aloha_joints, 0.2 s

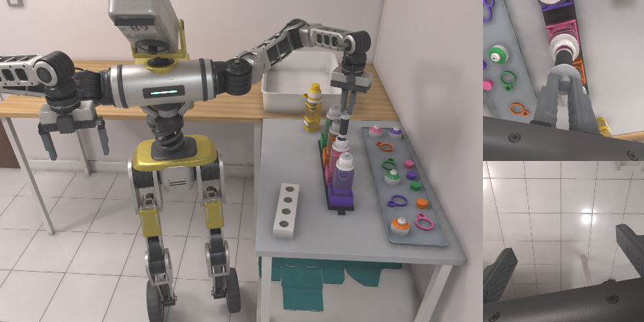R joints 133 52 -103 114 -58 99 -118, 348 -204 365, 0 0 -100, 0 100 0, 110. L joints 75 132 -64 112 -75 100 -56, 136 555 291, 0 0 -100, -63 -78 0, 12. Torso joints 475. Base. Camera 1204 56 903, -81 12 -58, 16 99 -2
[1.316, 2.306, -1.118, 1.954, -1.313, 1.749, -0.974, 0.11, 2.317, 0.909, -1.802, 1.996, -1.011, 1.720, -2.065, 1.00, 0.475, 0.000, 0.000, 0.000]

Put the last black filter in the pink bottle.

[1.330, 2.316, -1.208, 1.983, -1.349, 1.674, -0.975, 0.07, 2.317, 0.909, -1.802, 1.996, -1.011, 1.720, -2.065, 1.00, 0.475, 0.000, 0.000, 0.000]
